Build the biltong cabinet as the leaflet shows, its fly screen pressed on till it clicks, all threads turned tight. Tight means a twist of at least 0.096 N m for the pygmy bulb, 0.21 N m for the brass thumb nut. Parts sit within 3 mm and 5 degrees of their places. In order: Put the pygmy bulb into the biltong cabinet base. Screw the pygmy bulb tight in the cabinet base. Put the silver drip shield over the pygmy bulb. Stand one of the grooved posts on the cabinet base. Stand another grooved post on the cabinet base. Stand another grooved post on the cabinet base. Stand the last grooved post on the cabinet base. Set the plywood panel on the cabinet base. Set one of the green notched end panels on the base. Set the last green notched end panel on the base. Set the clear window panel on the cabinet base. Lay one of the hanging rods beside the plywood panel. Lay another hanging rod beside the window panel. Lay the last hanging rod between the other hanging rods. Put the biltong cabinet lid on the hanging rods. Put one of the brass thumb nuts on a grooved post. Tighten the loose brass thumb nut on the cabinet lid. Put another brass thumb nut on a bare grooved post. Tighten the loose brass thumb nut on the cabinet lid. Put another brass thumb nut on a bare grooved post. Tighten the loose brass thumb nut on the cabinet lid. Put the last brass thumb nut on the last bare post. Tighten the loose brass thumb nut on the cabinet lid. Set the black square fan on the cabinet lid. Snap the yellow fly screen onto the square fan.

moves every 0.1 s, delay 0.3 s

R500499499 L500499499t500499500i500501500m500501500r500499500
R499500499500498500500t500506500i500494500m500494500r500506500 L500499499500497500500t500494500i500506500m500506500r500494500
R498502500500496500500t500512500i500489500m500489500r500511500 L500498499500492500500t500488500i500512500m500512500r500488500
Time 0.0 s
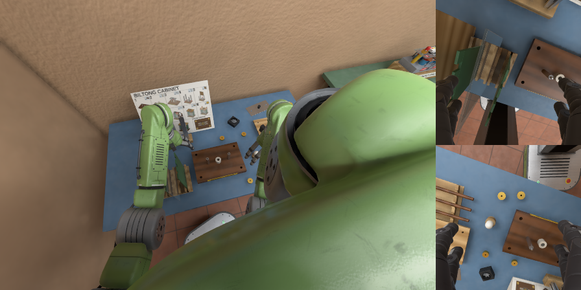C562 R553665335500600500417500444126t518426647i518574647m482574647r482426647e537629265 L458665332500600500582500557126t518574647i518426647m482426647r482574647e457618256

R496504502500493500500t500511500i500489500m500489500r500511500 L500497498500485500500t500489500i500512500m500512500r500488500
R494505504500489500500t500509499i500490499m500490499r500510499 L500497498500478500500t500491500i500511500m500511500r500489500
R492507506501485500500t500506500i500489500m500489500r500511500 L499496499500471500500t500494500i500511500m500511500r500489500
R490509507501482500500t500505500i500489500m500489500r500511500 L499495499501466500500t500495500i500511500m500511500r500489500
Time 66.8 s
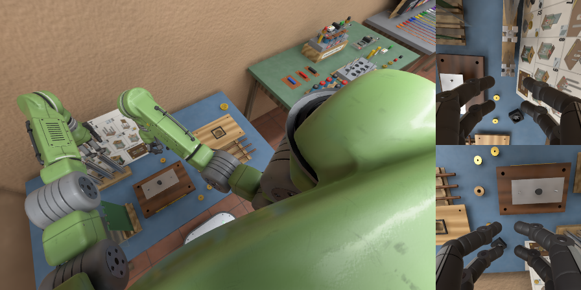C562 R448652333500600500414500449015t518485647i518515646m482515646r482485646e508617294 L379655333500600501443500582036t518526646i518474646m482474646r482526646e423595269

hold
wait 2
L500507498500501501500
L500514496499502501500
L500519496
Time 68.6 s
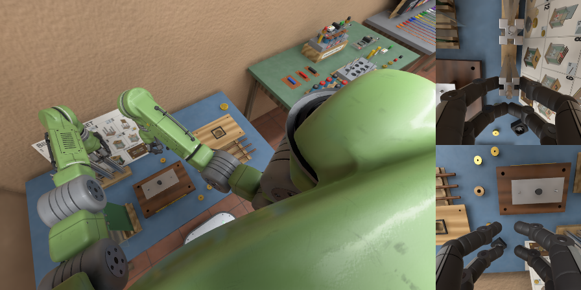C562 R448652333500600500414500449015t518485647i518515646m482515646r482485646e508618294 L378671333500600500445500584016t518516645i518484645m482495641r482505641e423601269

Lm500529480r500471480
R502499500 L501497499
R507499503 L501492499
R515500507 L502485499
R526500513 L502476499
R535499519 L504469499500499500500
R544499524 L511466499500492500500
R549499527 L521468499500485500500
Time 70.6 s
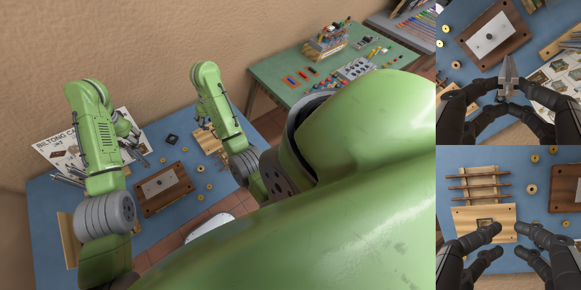C562 R494652362500600500414500449015t518484647i518515646m482515646r482485646e527616297 L422643333499600500400499504016t518516645i518484645m482495641r482505641e444603261

R500499499 L548507490500474499500e517506489
L544513485500477499500
L536521479500485500500
L527527475
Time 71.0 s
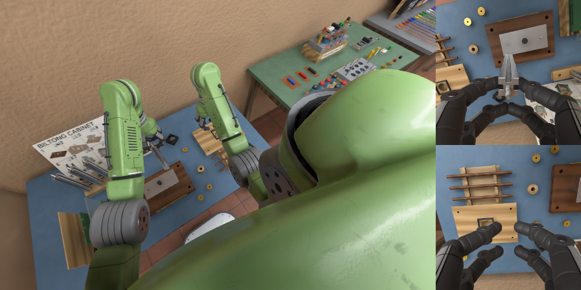C562 R494653362500600500414500449015t518484647i518515646m482515646r482485646e527617297 L444644332499600500407499463016t518516645i518484645m482495641r482505641e453603258

L518529474500499499500
L511526476
L506521480
L505516484
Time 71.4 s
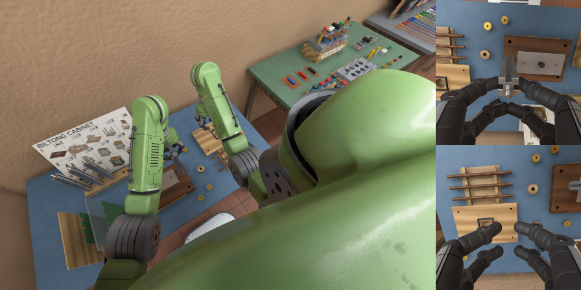C562 R494652362500600500414500449015t518484647i518515646m482515646r482485646e527617297 L459652324499600500418499443016t518516645i518484645m482495641r482505641e458611249

L503511489
L502506493499500500500
Re504480493 L501502496
Re504480493
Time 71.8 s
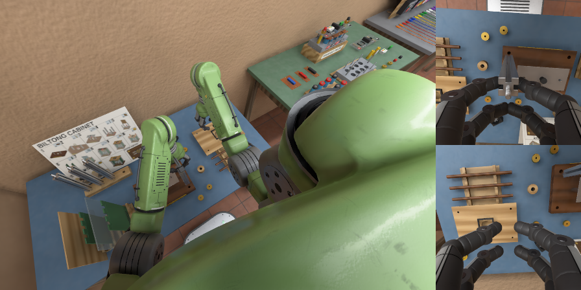C562 R494652362500600500414500449015t518484647i518515646m482515646r482485646e527617298 L463662316500600500418500443016t518516645i518484645m482495641r482505641e459618241

hold
hold
hold
hold
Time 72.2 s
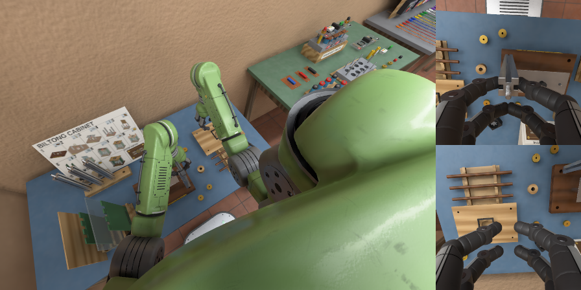C562 R494652362500600500414500449015t518484647i518515646m482515646r482485646e527617298 L464664314499600500418499443016t518516645i518484645m482495641r482505641e459619240

R499499498
L499499499
hold
hold
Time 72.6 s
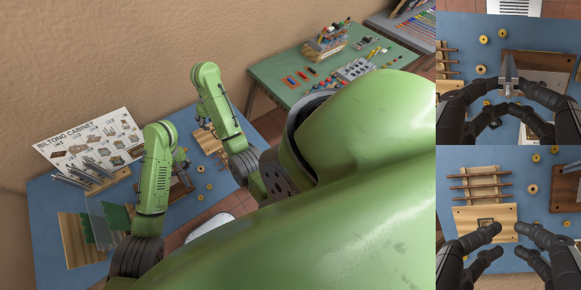C562 R494652362500600500414500449015t518484647i518515646m482515646r482485646e527617298 L464664314499600500418499443016t518516645i518484645m482495641r482505641e459619240

hold
hold
L501500498
L501501498
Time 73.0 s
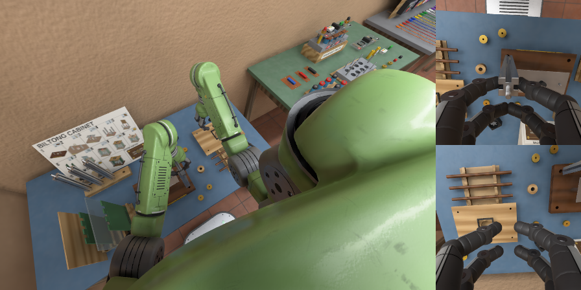C562 R494652362500600500414500449015t518484647i518515646m482515646r482485646e527617298 L463664314499600500418499443016t518516645i518484645m482495641r482505641e459619240

hold
L500500499
L500501499
L500501499
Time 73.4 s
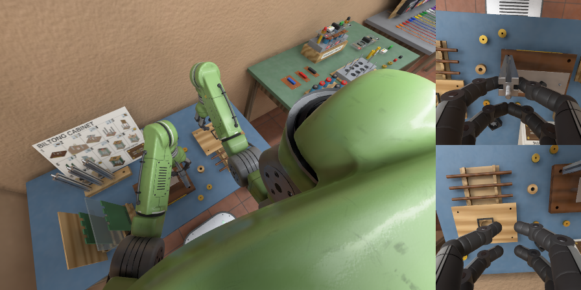C562 R494652362500600500414500449015t518484647i518515646m482515646r482485646e527617298 L464664314499600499418499443016t518516645i518484645m482495641r482505641e459620239

L501501499
hold
L500500499500500499500
L500500499
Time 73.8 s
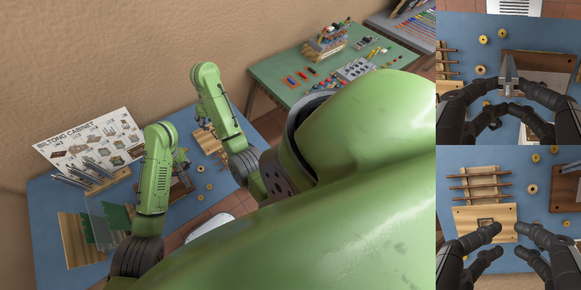C562 R494652362500600500414500449015t518484647i518515646m482515646r482485646e527617298 L464665314500600499418499443016t518516645i518484645m482495641r482505641e459620239

L500501499
L500502499
L500503499
L500504499
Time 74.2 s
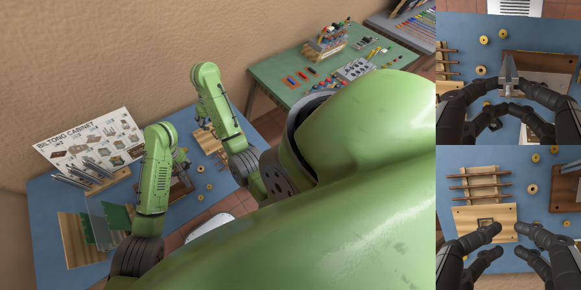C562 R494652362500600500414500449015t518484647i518515646m482515646r482485646e527617298 L464666314500600499418500443016t518516645i518484645m482495641r482505641e459620240

L500506499
L500508499
L500508498
L501508498
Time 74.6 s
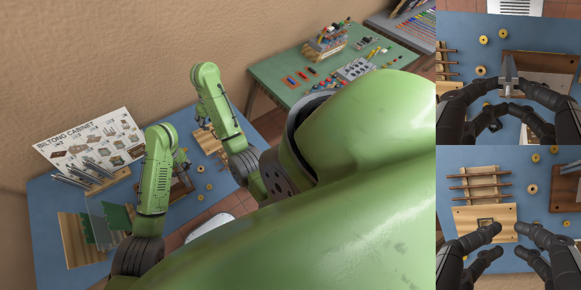C562 R494652362500600500414500449015t518484647i518515646m482515646r482485646e527617298 L464667314500600499418500443016t518516645i518484645m482495641r482505641e459621239

L500506499
L500503498
hold
hold
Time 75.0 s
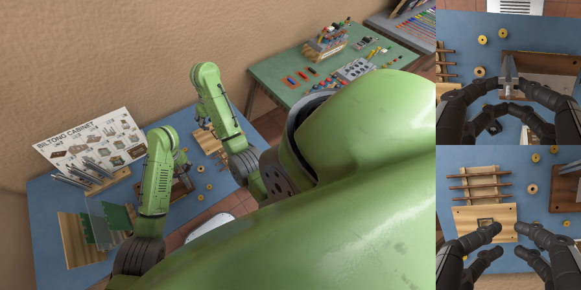C562 R494652362500600500414500449015t518484647i518515646m482515646r482485646e527617298 L464671314500600499418500443016t518516645i518484645m482495641r482505641e459623239

hold
L500500499t500484493i500524490m500516491r500484491
L500499499t500501500i500501500m500501500r500499500
L500498499i500499500m500499500r500501500
L500498498t500501500i500499500m500499500r500501500
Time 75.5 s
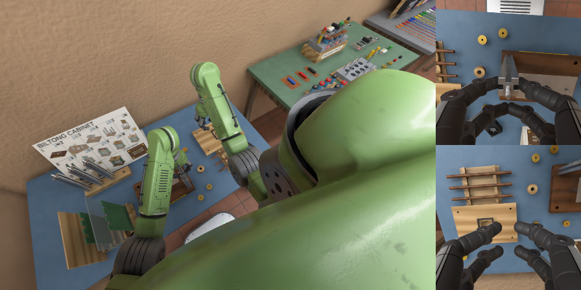C562 R494652362500600500414500449015t518484647i518515646m482515646r482485646e527617298 L464671315501600499418500443016t518516645i518484645m482495641r482505641e459623239

L500498498t500501499i500499499m500499499r500501499
Lt500502500i500498500m500498500r500502500
Lt500506500i500494500m500489502r500511502
Lt500507501i500494501m500486504r500514504
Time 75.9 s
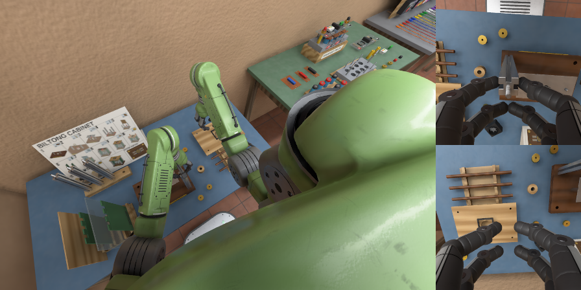C562 R494652362500600500414500449015t518484647i518515646m482515646r482485646e527617298 L464671314500600499418500443022t518519646i518481646m482493642r482507642e459623239

Lt500505501i500496501m500487504r500513504
Lt500501501m500492503r500508503
L500498499m500495501r500505501
L500492499
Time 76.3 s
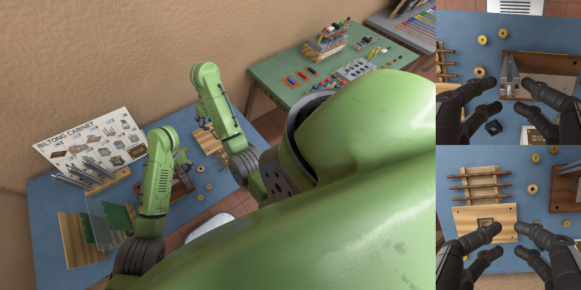C562 R494652362500600500414500449015t518484647i518515646m482515646r482485646e527617298 L464671314500600499418500443033t518525646i518476646m482482645r482518645e459623239

L500483499m500498500r500502500
L500472499
L499466499t500501500i500499500m500498500r500502500
L496467499500503500500
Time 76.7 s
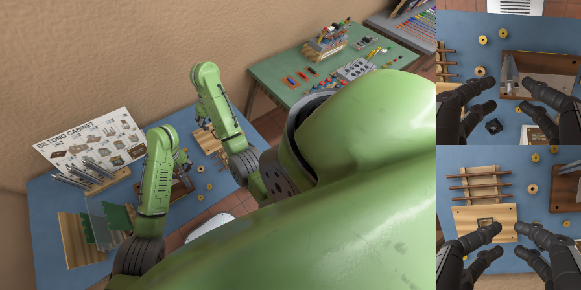C562 R494652362500600500414500449015t518484647i518515646m482515646r482485646e527617298 L464669314500600499418500443034t518525647i518475647m482476646r482524646e459622239

L489472500500507500500
L474477502500514500500
L459481504500521500500
L447487506500527500500
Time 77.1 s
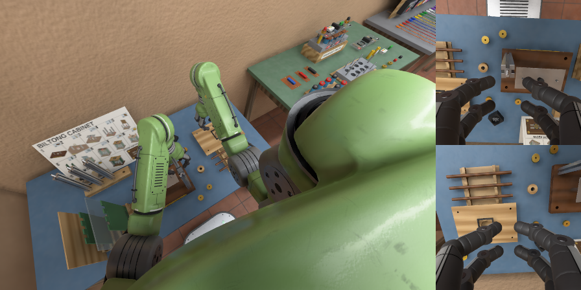C562 R494652362500600500414500449015t518484647i518515646m482515646r482485646e526617298 L463656315501600500416500445035t518526647i518475647m482474646r482526646e459616241

L441493507500529501500
L439499507500530501500
L439503508500530501500
L439505508501530501500
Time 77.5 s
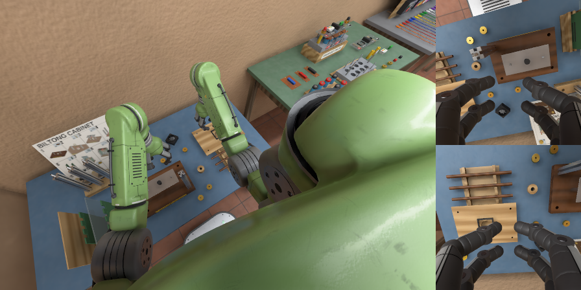C562 R494652362500600500414500449015t518484647i518515646m482515646r482485646e526617298 L444649317501600500403501475036t518526647i518474647m482474646r482526646e455608243

L439505507501530501500
L439506506501530501500
L439507505501530501500
L438507504501530501500
